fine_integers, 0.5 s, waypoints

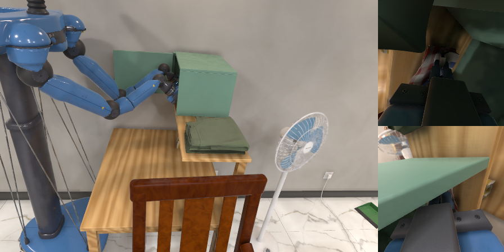R 706 162 375, 78 1 -63, -63 -8 -78, 11. L 719 385 376, 71 15 -69, 66 21 72, 9. Base. Camera 528 -1119 932, 14 87 -47, 99 -10 10
70603,16200,37501,-17691,16254,-8399,1113,71883,38537,37584,14977,19851,8039,944,0,0,0

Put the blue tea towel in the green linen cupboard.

70109,16078,36600,-17778,16685,-7989,569,71224,38526,36746,15234,20083,7910,516,-1,-7,0
